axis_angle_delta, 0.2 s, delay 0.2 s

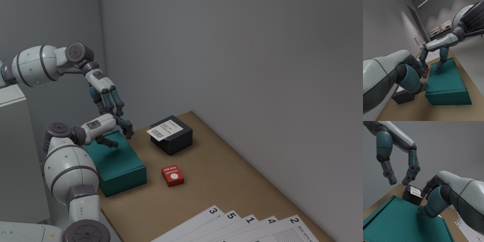R 823 2 124, 59 6 -80, 81 -6 59, 31, tips 21 32 154, 30 83 154, 6 83 154. L 834 107 152, -1 -41 -91, -25 88 -39, 19, tips 21 -41 153, 30 -75 155, 5 -84 155. Base. Camera 242 -1318 1235, 43 68 -59, 85 -53 0

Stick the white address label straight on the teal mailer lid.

right position: 9.2 0.1 -2.7; rotation: 0.36 0.87 -0.34 1.4; gripper: 3.0; thumb: 0.0 0.0 0.0; index: 0.0 0.0 0.0; middle: 0.0 0.0 0.0
left position: 0.0 0.0 0.0; rotation: 0.21 0.52 -0.83 0.9; gripper: 1.6; thumb: 0.0 0.1 0.0; index: 0.0 0.0 0.0; middle: 0.0 0.6 0.0
base: 0.0 0.0 0.0
